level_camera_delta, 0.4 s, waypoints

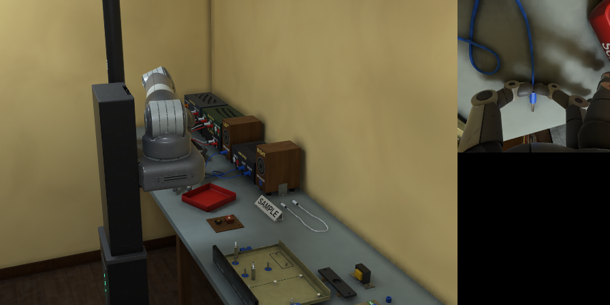R -195 1054 2381, 0 100 -6, -1 -7 -100, 0, tips 0 -14 158, 30 125 157, 0 9 161, -30 121 160. Base. Camera 1860, 0 36 93, 100 0 0

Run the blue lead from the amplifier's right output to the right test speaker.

R500487501499499500500t500503498i500492506m500494497r500498502 B500500500
